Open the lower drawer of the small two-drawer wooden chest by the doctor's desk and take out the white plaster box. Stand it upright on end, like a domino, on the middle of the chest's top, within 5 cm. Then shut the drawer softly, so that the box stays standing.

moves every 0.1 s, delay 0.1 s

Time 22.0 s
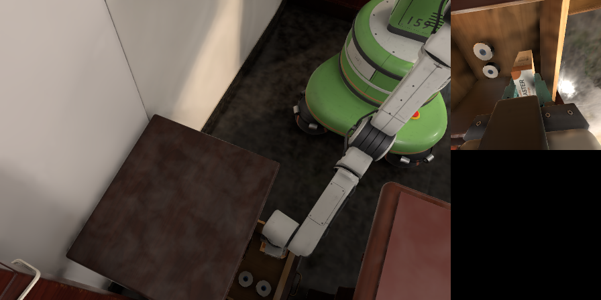C564 R546785298508600497535500594035e603704353

R500479500e500478499
R500478500e500478500
R500477500e500478500
R500478500e500478500
R500479500e500478500
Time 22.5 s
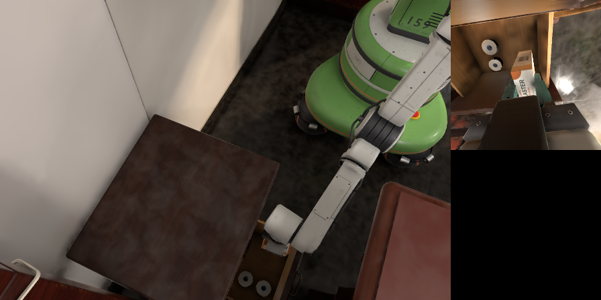C564 R546774298508600497535500594035e603692354

R500479500e499478500
R500482500e498477499
R500489500e498483498
hold
hold
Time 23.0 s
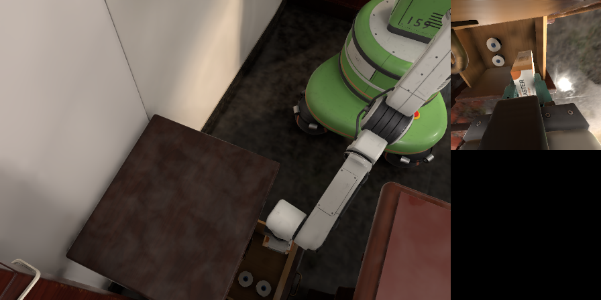C564 R546764298508600497535500594035e602681353

hold
hold
hold
R496487496498502501500
R493473491496503503500
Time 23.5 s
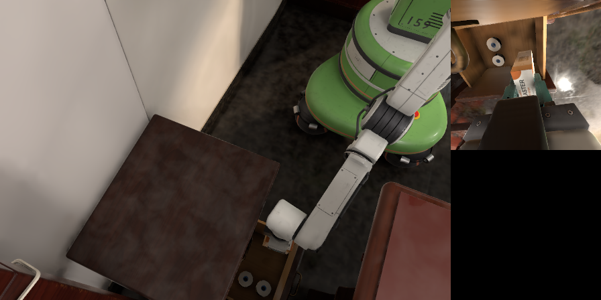C564 R546764298508600497536500593035e603681353

R493460486494505503500
R495453482493506502500
R495448479490507500500
R495446479488507497500
R491445481487507495500
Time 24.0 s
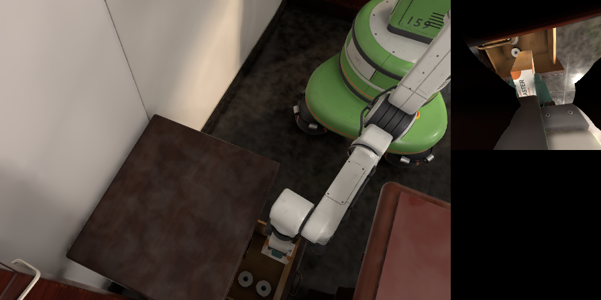C564 R543741289504598482545514588035e605682355

R487445483486508494500
R484445484487508494500
R484444485489508494500
R483444484491508495500
R483446484492508497500
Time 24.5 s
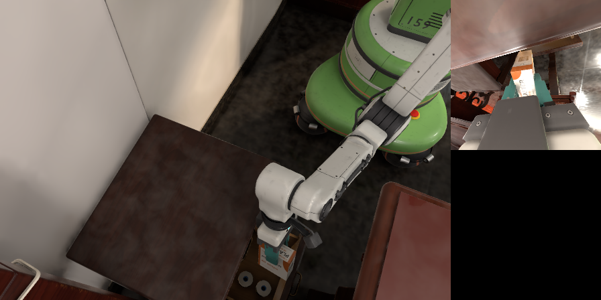C564 R536711281508591460559528576035e599679352

R480447483494509498500
R476450485496510499500e477484484
R466458491499512500500
R455469499502513500500
R448480509505513500500
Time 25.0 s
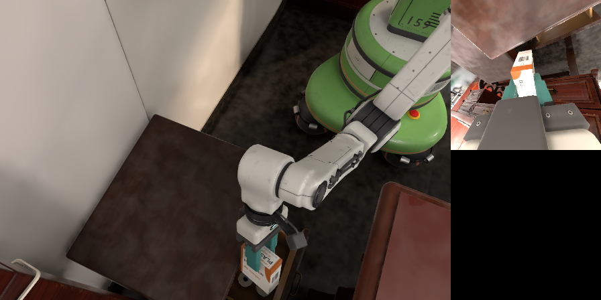C564 R522687274502588452573531561035e588672344

R446490518508513500500
R448497526510513499500
R450500532512513498500
R453502537513512497500
R457505541514511496500e468470505
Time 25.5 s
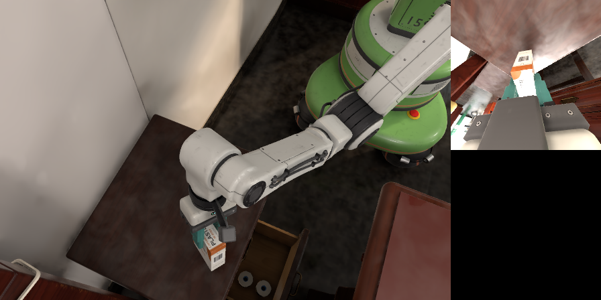C564 R495683286496595468586520547035e571657338

R464507543514510495500e470472508
R471509542513509494500
R480508535510507495500
R487506527507506496500
R494503515504503498500
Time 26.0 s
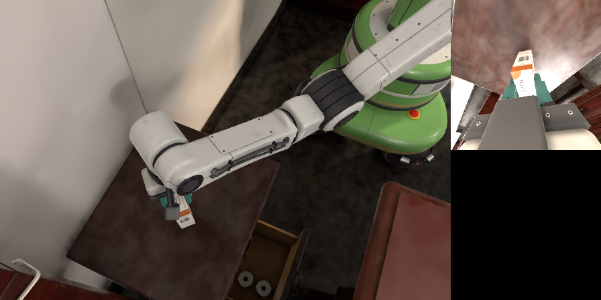C564 R479687306502599489594502535035e557643341

R498501505
hold
hold
R499502500500500503500
R499504500500500505500
R499505500499500506500
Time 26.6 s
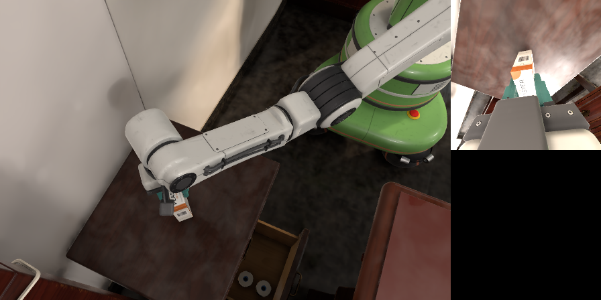C564 R478688309502600491594501533035e556642342

R499504500499500506500
R500506500
R500507500
R500507500
R500505500500500500525
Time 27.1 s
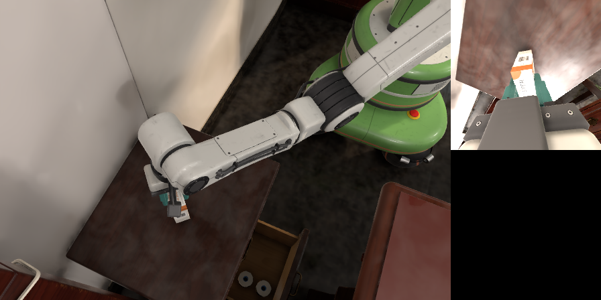C564 R478691309494599491594509533035e559647343

R500503500
hold
hold
hold
hold
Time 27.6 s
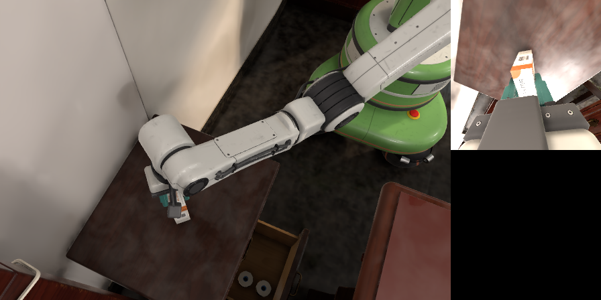C564 R478693309494599491594508533042e559647344

hold
hold
hold
hold
R501488501
R502476501499500501500
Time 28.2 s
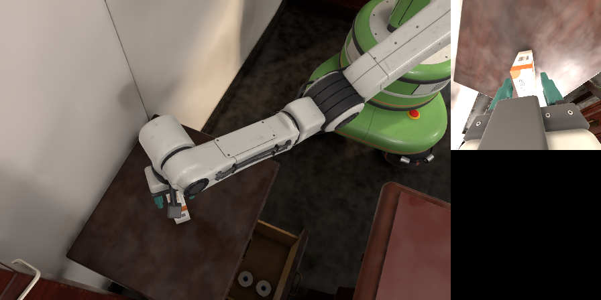C564 R478692309494599491594508533060e559648344

R504471499497499504500
R509475498496498507500
R519487498494497510500
R530499500492496512460
R540509503492496512460
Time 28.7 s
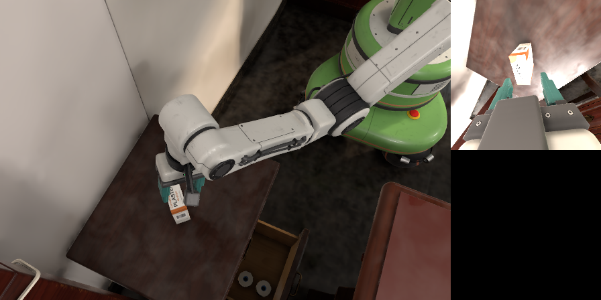C564 R484681308483597483591522535060e565655345

R546513506492495511460e551547525
R549518507493494509500
R550521508495495507500
R550523508496495506461
R548523509496494506500
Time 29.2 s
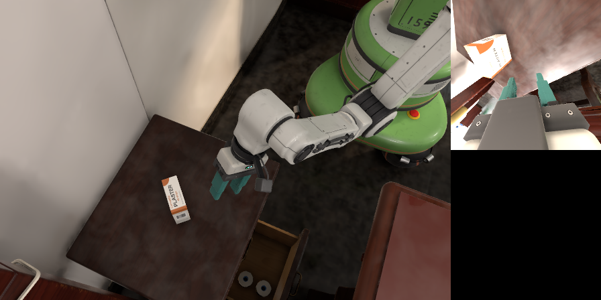C564 R508689311468590470582542539039e591678356

R548524509497494505500
R548525508498494505500
R547527508498495504500
R546529507499495504500
R544532506501494504500
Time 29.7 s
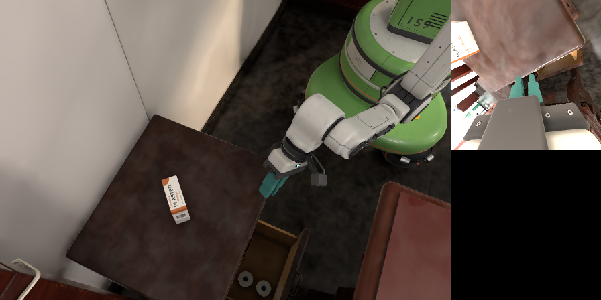C564 R533703316463585462573552544014e621687372

R542535504502494504500
R539538499503494503500
R537541494505494503500
R535542490507494504500
R534542487508494504500
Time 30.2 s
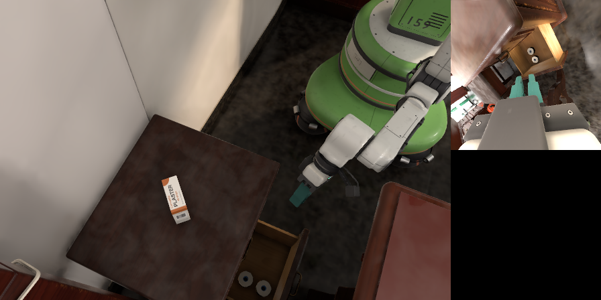C564 R554722315462585463564553555014e642686386

R531542485508494504500
R530543483508494504500
R528544482508494504500
R526544481509494505500
R524544482509494506500
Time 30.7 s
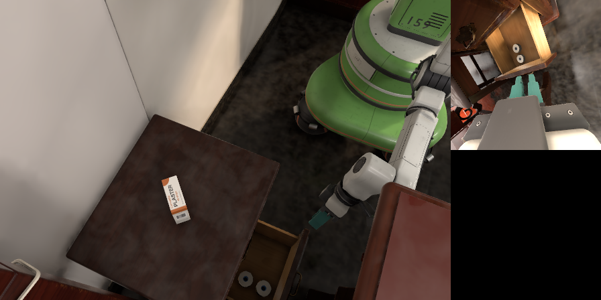C564 R570745306459587472554548570014e645685389

R521545481509494506500
R517547481510493507500
R511547481510492508500
R502545483510492508500
R492541484510493509500
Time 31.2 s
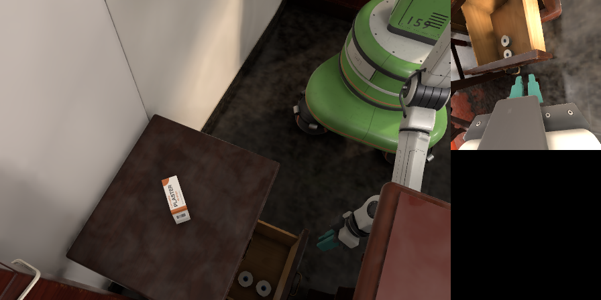C564 R579770296451585482538540583014e636687379

R486533485509493509500
R485526487508494508500
R487518490506496506500
R489511493504497504500
R494505497
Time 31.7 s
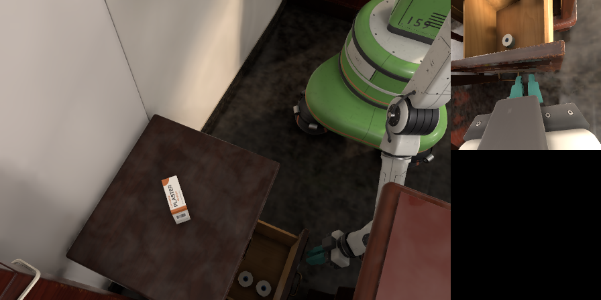C564 R572784289440579489524532592014e622686359

R500500500500500500500
hold
hold
hold
hold
R500500504
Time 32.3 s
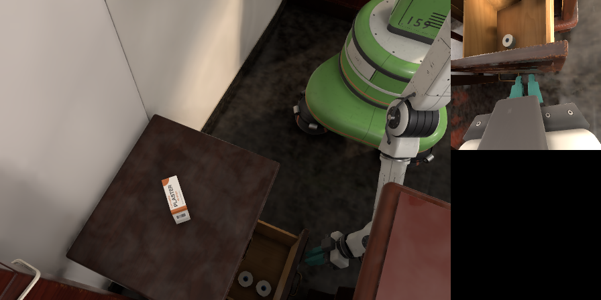C564 R572785289440579489524531592014e621685358

R499501508
R497503509
R494502508
R492501507
R490500506
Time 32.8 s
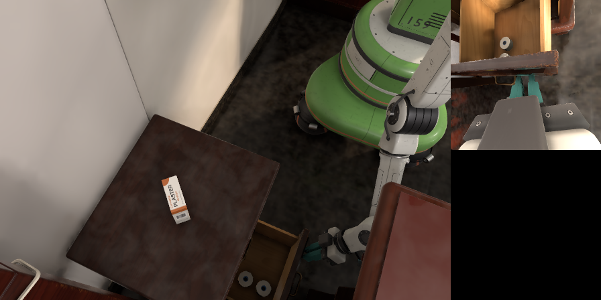C564 R570786292440579489524531592014e621686360

R486500505
R482500508
R478500509
R475500511
R471500513
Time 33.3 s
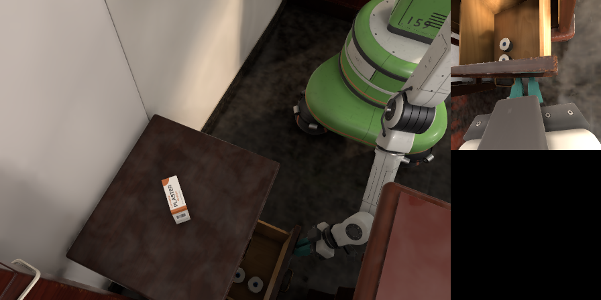C564 R561786296440579489524531592014e620686362

R469500514
R467500515
R466499515
R467499515
R468499514
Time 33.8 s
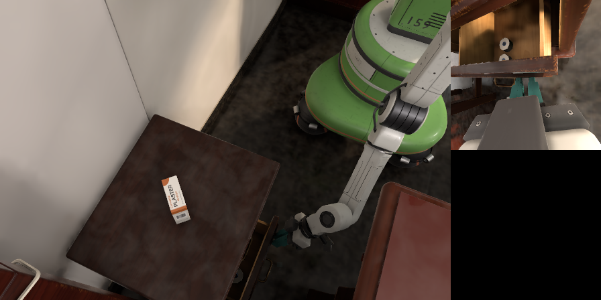C564 R545786304440579488524531592014e616686362

R472499513
R475499511
R479499510
R483499508
R487499506
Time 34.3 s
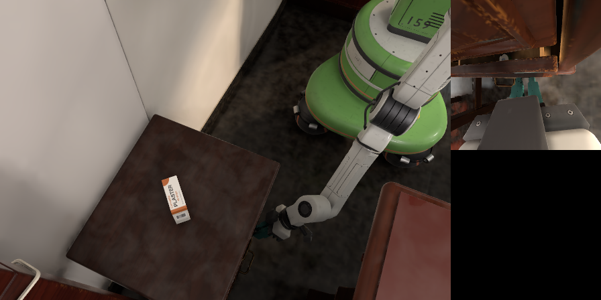C564 R531786310440579488524531592013e610684361

R490499505
R493500503
R495500502
R496500502
R496499502
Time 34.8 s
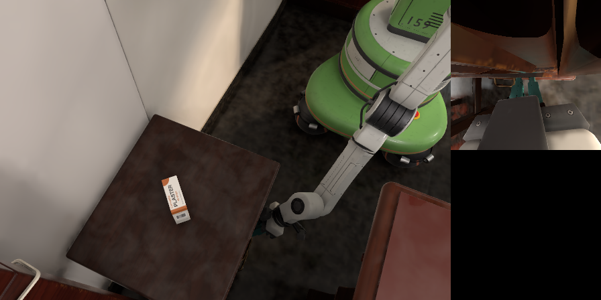C564 R527786312440579489524531592013e607684360

R497499501
hold
hold
R508494502
R519489503500500500540
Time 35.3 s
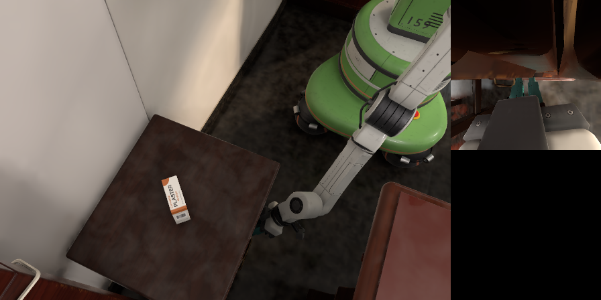C564 R527786312440579489524531592014e607684360

R530485504500500500540
R534481505500500500540
R536481506500500500540
R533483505500500501540
R527486503500500501540
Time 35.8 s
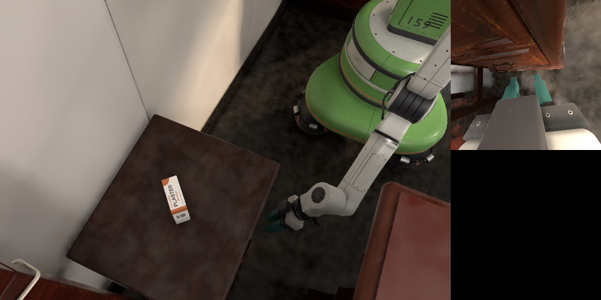C564 R542777314440579488524531592039e625687372

R520489502500500500540
R511494501500500500540
R504498500500500500533
hold
hold
